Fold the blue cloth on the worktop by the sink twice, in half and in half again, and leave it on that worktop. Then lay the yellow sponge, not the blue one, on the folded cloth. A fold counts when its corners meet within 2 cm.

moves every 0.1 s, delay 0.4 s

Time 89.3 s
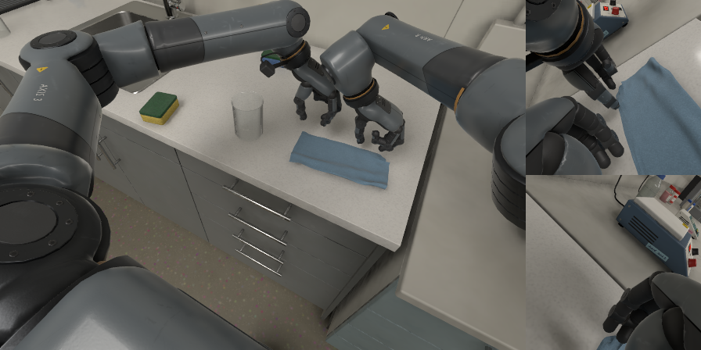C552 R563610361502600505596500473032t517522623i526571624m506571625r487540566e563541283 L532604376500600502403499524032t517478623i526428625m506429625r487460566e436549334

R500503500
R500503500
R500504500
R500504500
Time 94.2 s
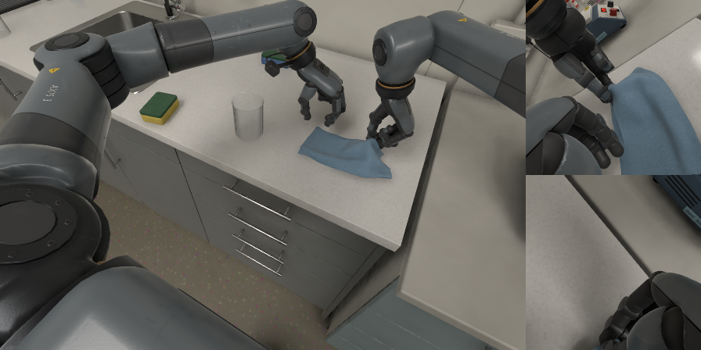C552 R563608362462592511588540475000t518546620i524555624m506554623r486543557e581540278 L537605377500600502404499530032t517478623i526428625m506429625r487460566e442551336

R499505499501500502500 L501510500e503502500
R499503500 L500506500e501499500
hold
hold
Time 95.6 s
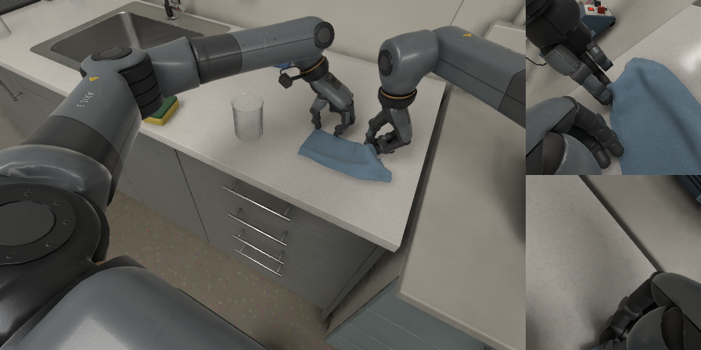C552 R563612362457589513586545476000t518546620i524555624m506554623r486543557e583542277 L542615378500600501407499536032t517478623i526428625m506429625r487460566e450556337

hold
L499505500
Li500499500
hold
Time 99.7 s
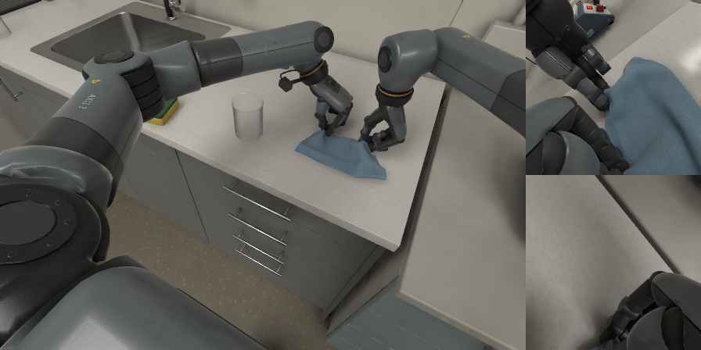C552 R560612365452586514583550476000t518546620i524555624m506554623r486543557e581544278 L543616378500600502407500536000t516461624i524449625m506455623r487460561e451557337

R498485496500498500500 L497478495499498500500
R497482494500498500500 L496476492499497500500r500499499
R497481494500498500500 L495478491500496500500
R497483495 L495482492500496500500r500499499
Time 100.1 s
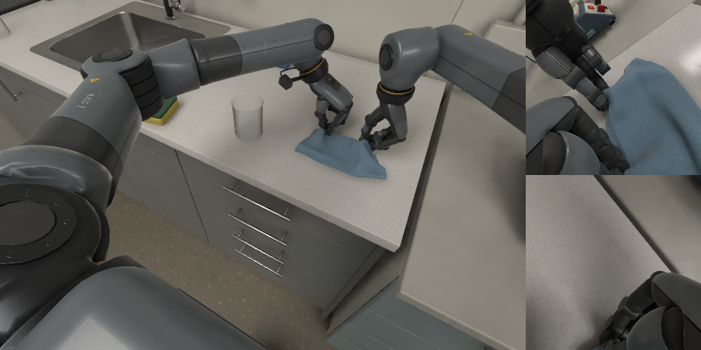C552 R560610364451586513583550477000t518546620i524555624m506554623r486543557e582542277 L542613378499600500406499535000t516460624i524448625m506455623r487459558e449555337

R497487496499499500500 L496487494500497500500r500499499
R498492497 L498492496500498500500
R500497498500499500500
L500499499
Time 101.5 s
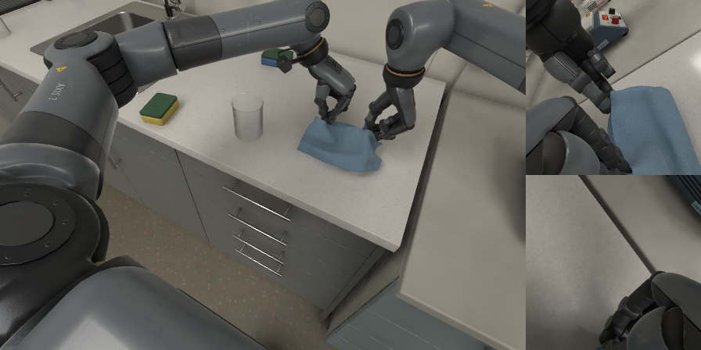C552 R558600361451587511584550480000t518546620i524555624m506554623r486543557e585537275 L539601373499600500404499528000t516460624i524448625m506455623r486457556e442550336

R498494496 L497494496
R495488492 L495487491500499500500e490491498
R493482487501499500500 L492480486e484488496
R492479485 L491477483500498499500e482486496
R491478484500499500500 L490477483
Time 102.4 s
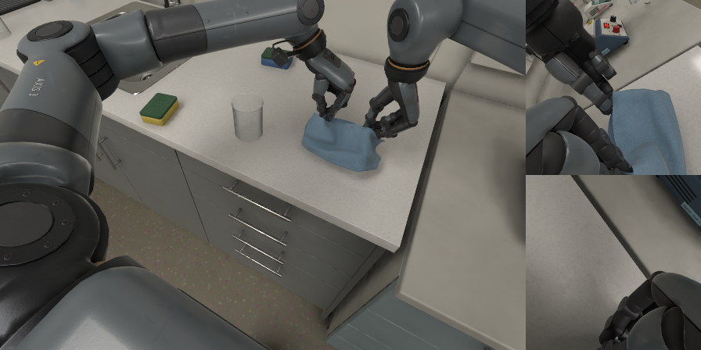C552 R555591355451587512585550481000t518546620i524555624m506554623r486543557e591530272 L536592367500600500403500526000t516460624i524448625m506455623r486457556e434544334

R491483484 L491483484
R493488487 L492487487
R495491491 L495491491
R497495496 L498495496
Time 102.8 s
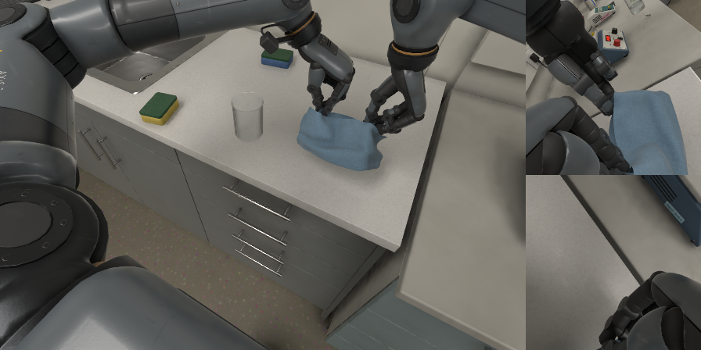C552 R551582348451587511585550482000t518546620i524555624m506554623r486543557e594525268 L531583359500600500403500524000t516460624i524448625m506455623r486457556e427539330

L499498499
L500500500500499500500
R500500500
hold
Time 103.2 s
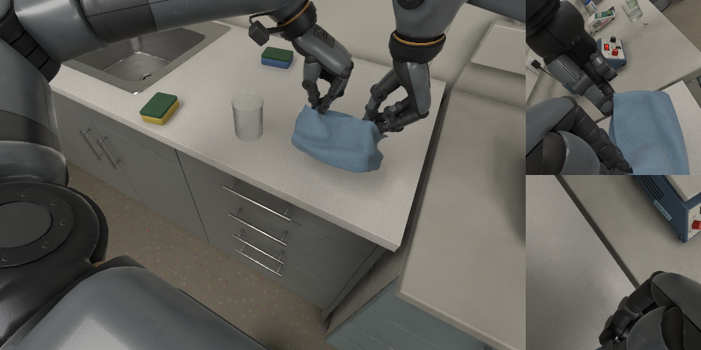C552 R548577343451587511585550482000t518546620i524555624m506554623r486543557e595522266 L528577354500600500403500524000t516460624i524448625m506455623r486457556e423537329

hold
hold
R500498500504500498500 L500498499504500498500
R499495499508500495500 L499495499508500495500
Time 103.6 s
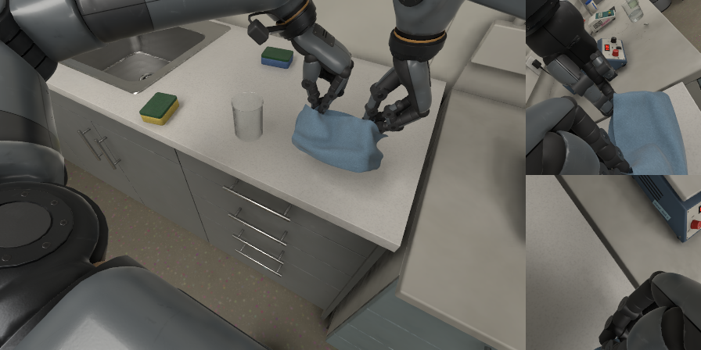C552 R548577343451587511585550482000t518546620i524555624m506554623r486543557e595523266 L528577354500600500403500523000t516460624i524448625m506455623r486457556e423536328

R499492498512500493500 L499493497512500493500
R498491498515500492500 L499493497515500491500
R499491498516500491500 L499493498516500491500
R499493498516500490500m500490495 L499493498516500491500
R499493499516500490500 L499494498516500491500
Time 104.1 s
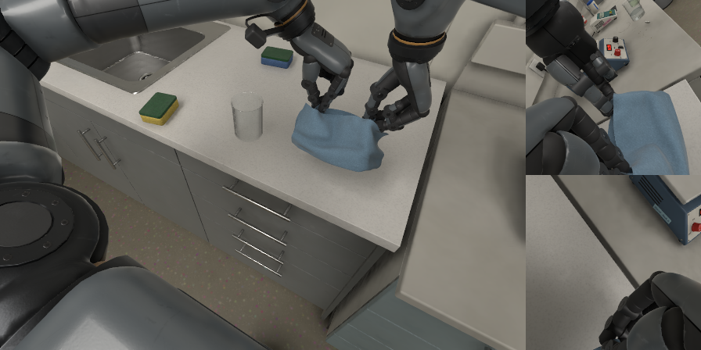C552 R548576343456588518587547486000t518546620i524555624m506554623r486543557e597520264 L528576354505600508403503523000t516460624i524448625m506455623r486457556e419535325

R499493499516500491500 L499494498516500491500
R499492498516500491500 L499494498516500490500
R499492498515500491500 L499494499516500490500
R499493499514500492500 L500494499515501492500
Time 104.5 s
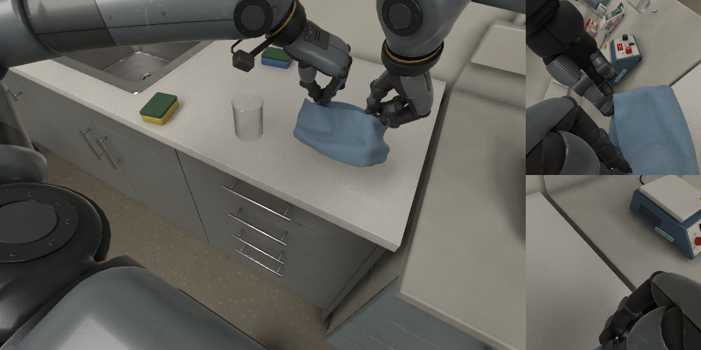C552 R548572343468586539593536497000t518546620i524555624m506554623r486543557e598514260 L528573354519593532404511524000t516460624i524448625m506455623r486457556e411532319

R499495499513500492500 L500495499513501493500t505471487
R500496499510500494500 L500497500510500494500
R500497500507500495500 L500498499507500495500
R500499500504500497500 L501498499504501497500
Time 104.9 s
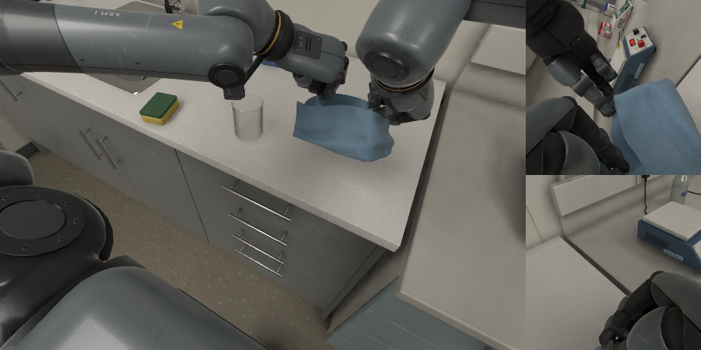C552 R548569343479578559597523504000t517546620i524555624m506554623r486543557e598509258 L528569355531579554406518528000t516460624i524448625m506455623r486457556e405529312

L500500500502500499500
L500500500
hold
hold
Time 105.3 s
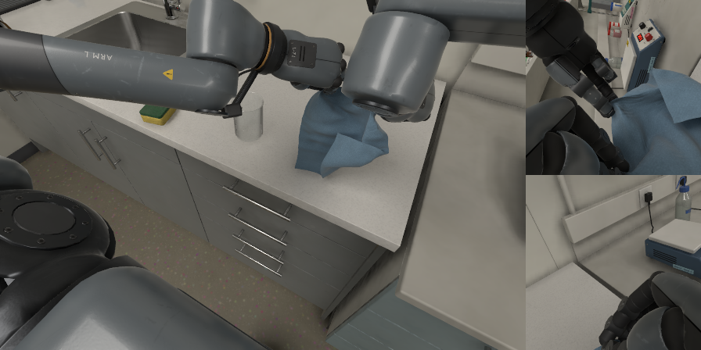C552 R548567343486570570599513507000t517546620i524555623m506554623r486543557e596507257 L528568354537568563407522531000t516460624i524448625m506455623r486457556e403529310

hold
hold
hold
hold
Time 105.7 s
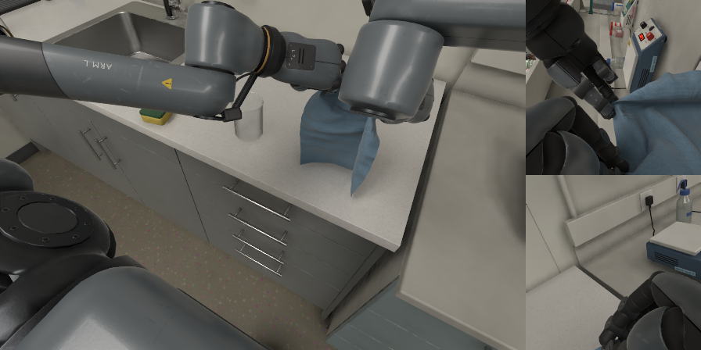C552 R548567343486570570599513507000t517546620i524555623m506554623r486543557e596507257 L528568354537567564407522531000t516460624i524448625m506455623r486457556e403530309

hold
hold
hold
hold
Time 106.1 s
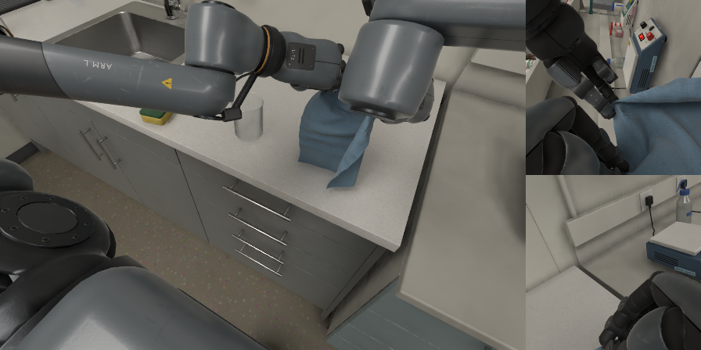C552 R548567343486570570599513507000t517546620i524555623m506554623r486543557e596507257 L528568354537567564407522531000t516460624i524448625m506455623r486457556e403530309

hold
hold
hold
hold
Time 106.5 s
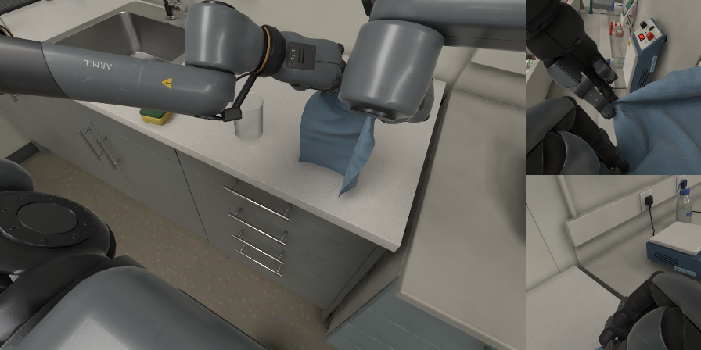C552 R548567343486570570599513507000t517546620i524555623m506554623r486543557e596507257 L528568354537567564407522531000t516460624i524448625m506455623r486457556e403530310

hold
hold
hold
hold
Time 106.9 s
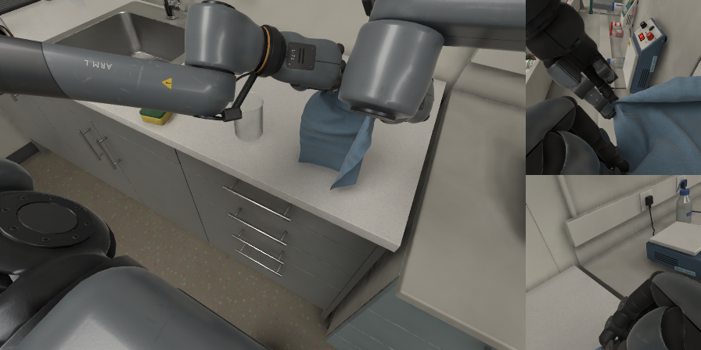C552 R548567343486570570599513507000t517546620i524555623m506554623r486543557e596507257 L528568354537567564407522531000t516460624i524448625m506455623r486457556e403530310

hold
hold
hold
hold
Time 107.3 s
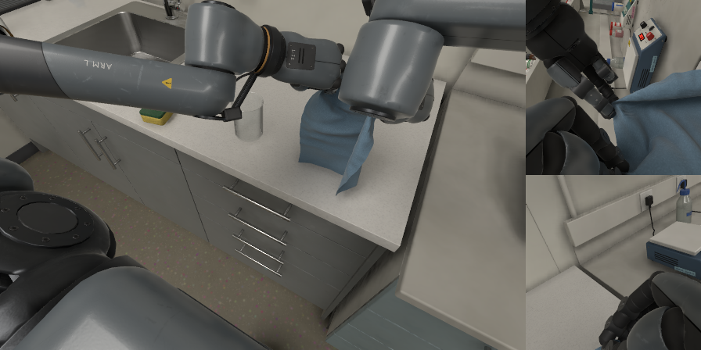C552 R548567343486570570599513507000t517546620i524555623m506554623r486543557e596507257 L528568354537567564407522531000t516460624i524448625m506455623r486457556e403530310

hold
hold
hold
hold
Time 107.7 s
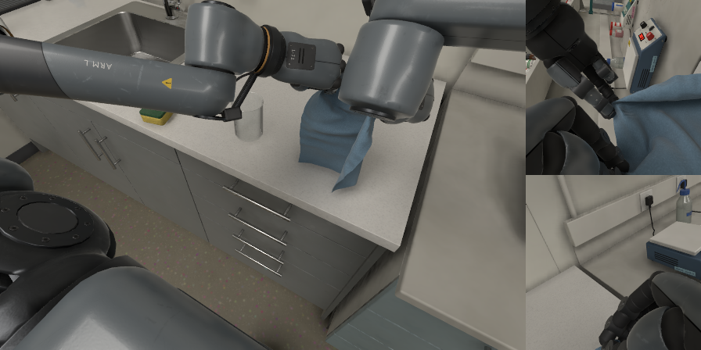C552 R548567343486570570599513507000t517546620i524555623m506554623r486543557e596507257 L528568354537567564407522531000t516460624i524448625m506455623r486457556e403530310

hold
hold
hold
R501499499497498500500 L500499500498500502500
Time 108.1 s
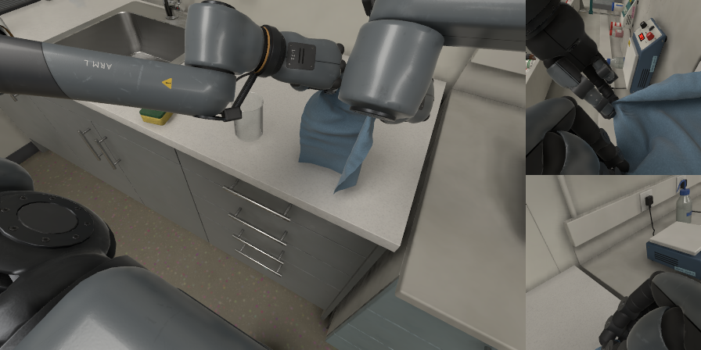C552 R548567343486570570599513507000t517546620i524555623m506554623r486543557e596507257 L528568354537567564407522531000t516460624i524448625m506455623r486457556e403530310

R501498498494496500500 L501498500495501504500
R502497498491495499500 L501497498493502505500
R502497498489493499500 L501497498492502506500
R502497497488492499500 L500497498492501506500
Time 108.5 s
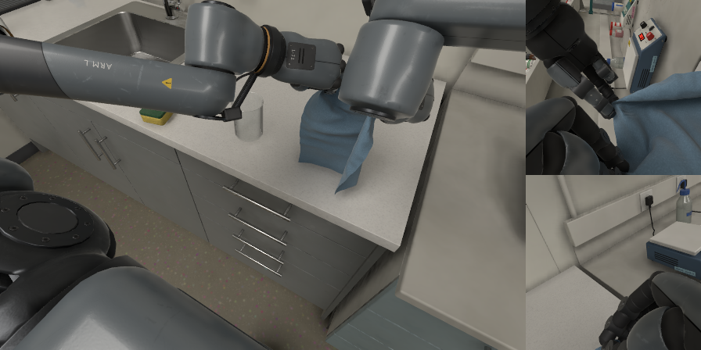C552 R548567343485571569599513507000t517546620i524555623m506554623r486543557e597507257 L528568354537568564407521531000t516460624i524448625m506455623r486457556e403529310

R502497497488492498500 L500497497491501506500e507496507
R502497498488493498500 L501497497491501507500
R502497498488493499500 L501497498491502507500
R501498498488492499500 L501497498491502507500
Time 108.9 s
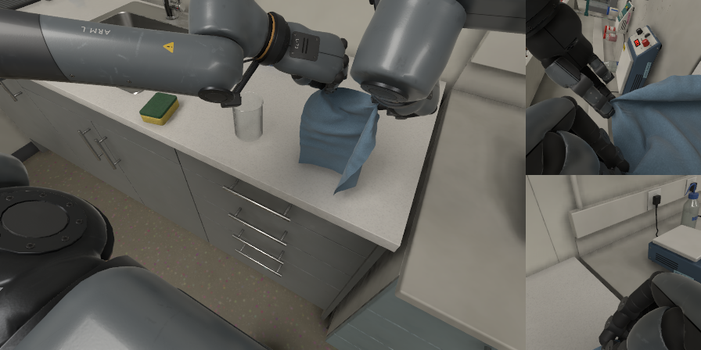C552 R548566342480580557598514515000t517546620i524555623m506554623r486543557e598507255 L529567354533577555407517531000t516460624i524448625m506455623r486457556e405528312

R502498498489492499500 L501497498491501506500
R502498498490493499500 L500497498492501506500
R501498498491494499500 L500497499493501505500
R500498498492495499500 L501498499494501504500
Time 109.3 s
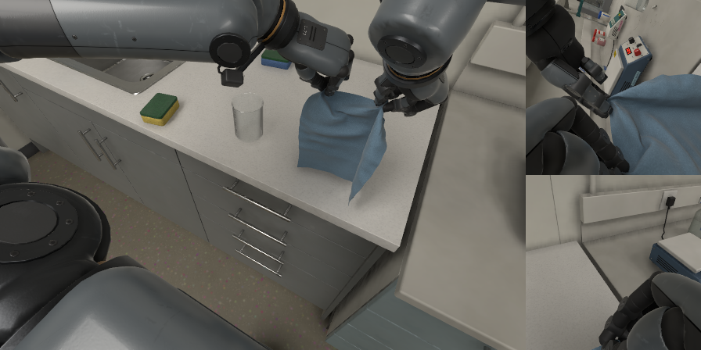C552 R549565340477589539596515523000t517546620i524555623m506554623r486543557e599508255 L529566352526586543406512532000t516460624i524448625m506455623r486457556e409528316

R500498499494497499500 L501499498496501503500
L500499499498500502500
hold
R500500499500500500500
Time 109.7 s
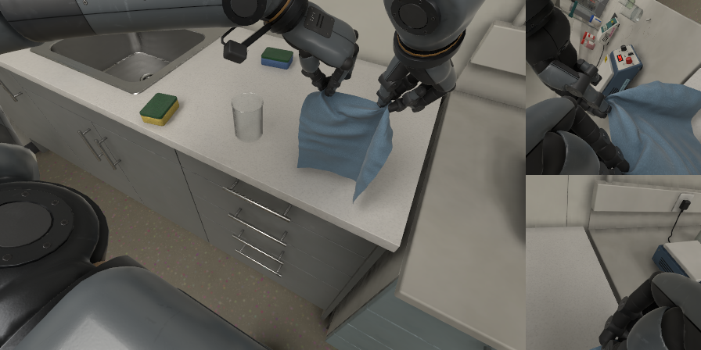C552 R549565339475594522594517531000t518546620i524554623m506554623r486543557e598508256 L529565351519593532406508532000t516460624i524448625m506455623r486457556e413529320

hold
hold
hold
R501500500
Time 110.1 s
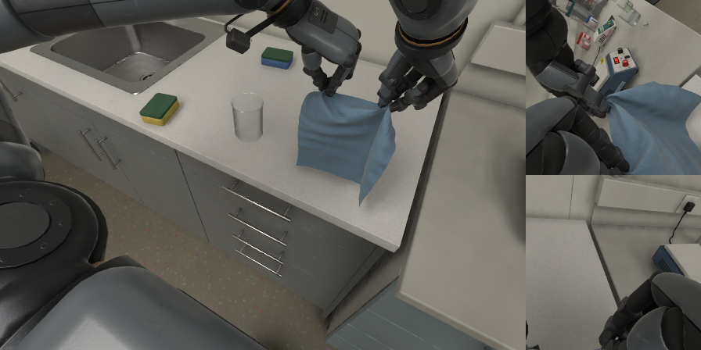C552 R549564338475595518593518532000t518546620i524554623m506554623r486543557e598508256 L529565350517594530406507533000t516460624i524448625m506455623r486457556e414529321

hold
R501500500
hold
hold
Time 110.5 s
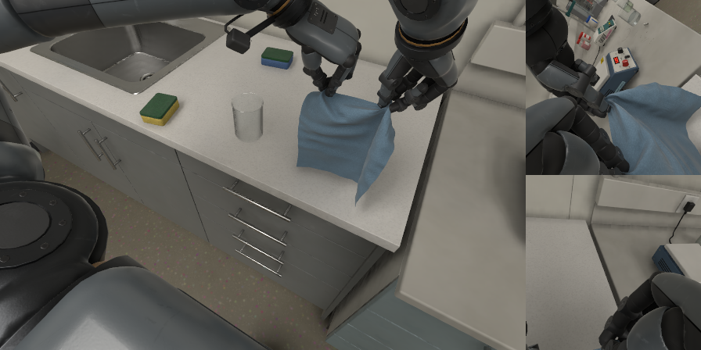C552 R550565338475595518593518532000t518546620i524554623m506554623r486543557e598508256 L529565350517594530406507533000t516460624i524448625m506455623r486457556e414529321

hold
hold
R499500498498496500500 L499501498498500501500
R499501495496492500500 L499502495497500502500
R498503493494490500500 L499502493496500502500
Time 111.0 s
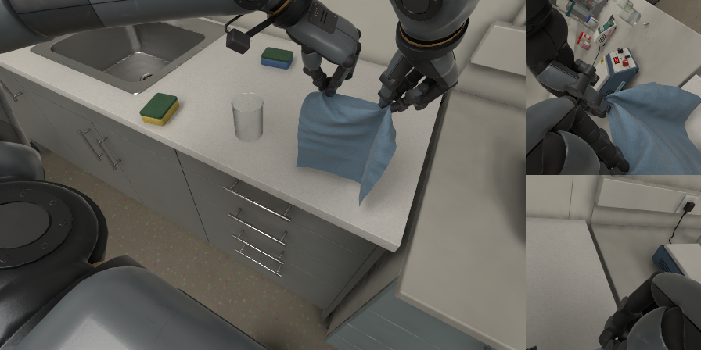C552 R550565338475595518593518532000t518546620i524554623m506554623r486543557e598508256 L529565350517594530406507533000t516460624i524448625m506455623r486457556e414529321

R498503492493488500500 L498503492495500503500
R497504493493487499500 L497504492494500504500
R497506494493487499500 L498505493494500503500
R498509499493488500500 L498508498494500503500
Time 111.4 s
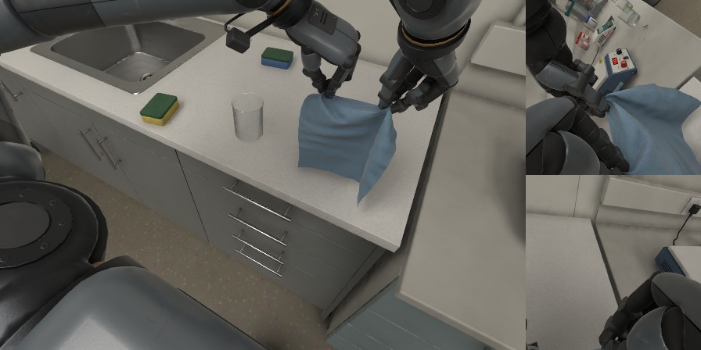C552 R550565337474596512590519538000t518546620i524554623m506553623r486543557e599509255 L528566349515595527406506532000t516460624i524448625m506455623r486457556e414530321

R499512506494490500500 L499512506494500504500
R500517514495495500500 L501517515495500503500
R501520521497499500500 L501521522496500502500e509507508
R501520522498500500500 L500520523497500501500
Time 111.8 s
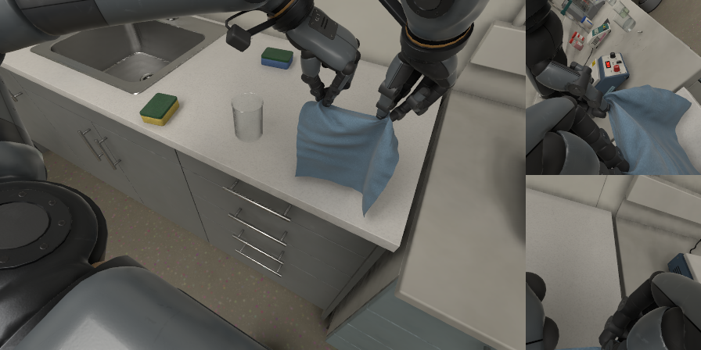C552 R548567334474597497582524553000t518546620i524554623m506553623r486543557e600511256 L527568346511598518405504532000t516460624i524448625m506455623r486457556e415530322

R501518520 L501517520498500501500
R501514515500500500500 L501514515
R501510510 L501509511500500501500
R500505505500500501500 L500504505
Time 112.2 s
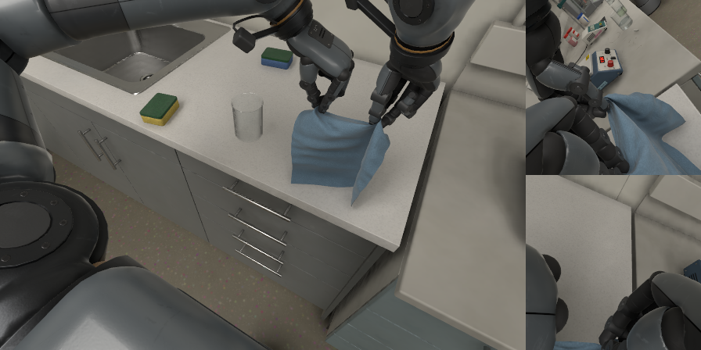C552 R548575340475596488578528556000t518546620i524554623m506553623r486543557e596516262 L527576352507599511405503532000t516460624i524448625m506455623r486457556e419534326

R500501502
R500499500
hold
L500500500
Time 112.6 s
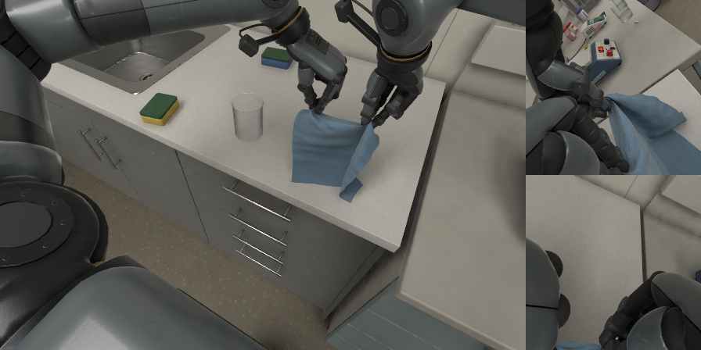C552 R548581346474596487578528556000t518546620i524554623m506553623r486543557e594519266 L528581358505599509405502532000t516460624i524448625m506455623r486457556e422536328

hold
R500498499500501500500 L500498499
R500493496499502501500 L500490496
R500487493498503503500 L500482494
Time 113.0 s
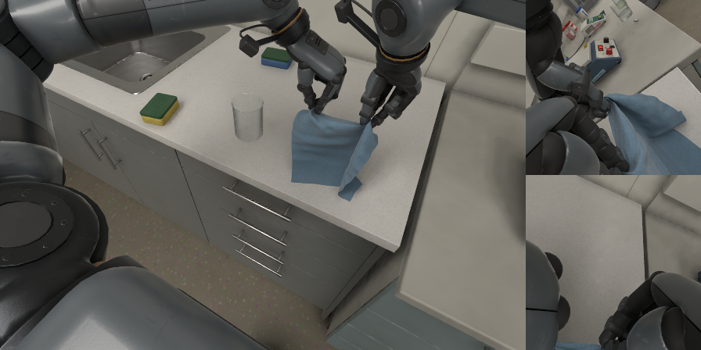C552 R548581347474596487577529556000t518546620i524554623m506553623r486543557e594519266 L527581359505599509405502532000t516460624i524448625m506455623r486457556e422536328

R500482491498505504500 L500476492499501500500
R500479490498506504500 L500473490
R500479491498506504500 L499472490499501501500
R500480491497505505500 L499472490
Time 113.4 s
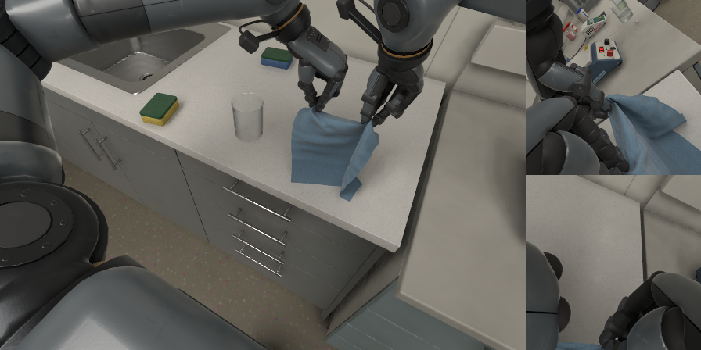C552 R548578345471595486578531554000t518546620i524554623m506553623r486543557e595518265 L528578357505599509405502532000t516460624i524448625m506455623r486457556e422535327

R500482491497505504500e502492494 L500475491499501501500
R500484493498504504500 L500479492
R500487494498503503500 L500483494500501500500
R500491496499503502500 L500488496
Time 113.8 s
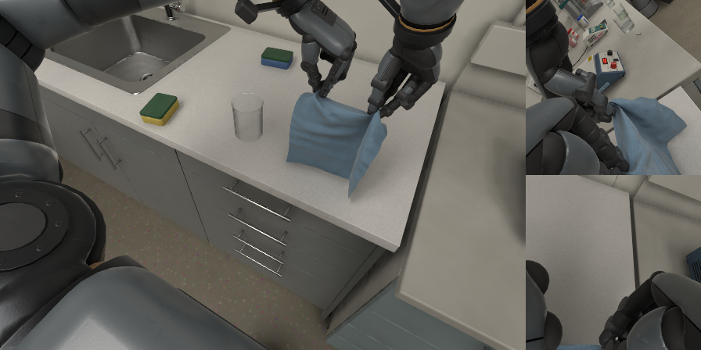C552 R548569341464592486580538545000t518546620i524554623m506553623r486543557e596516262 L527565353505600508406502533000t516460624i524448625m506455623r486457556e422532327

L500494498
hold
hold
hold
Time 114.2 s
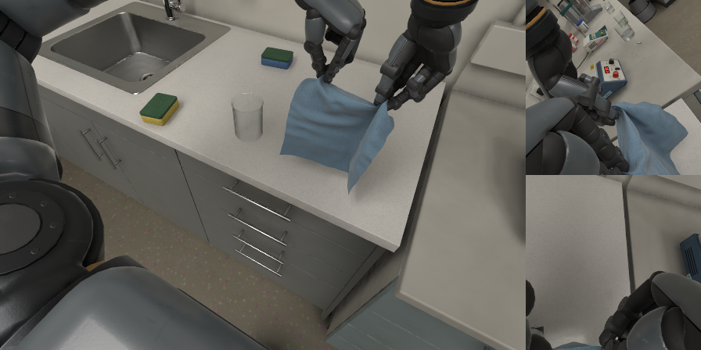C552 R548563338459590486581543540000t518546620i524554623m506553623r486543557e597513261 L527558350504600508406502534000t516460624i524448625m506455623r486457556e423530327

hold
hold
hold
hold
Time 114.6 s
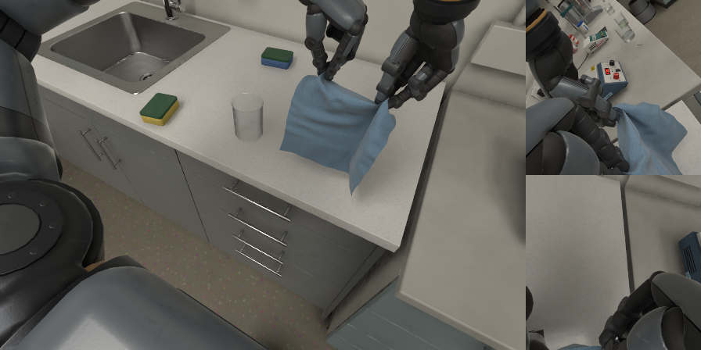C552 R548563338459590486581543540000t518546620i524554623m506553623r486543557e597513260 L527557350504600508406502535000t516460624i524448625m506455623r486457556e423530327

hold
hold
hold
hold
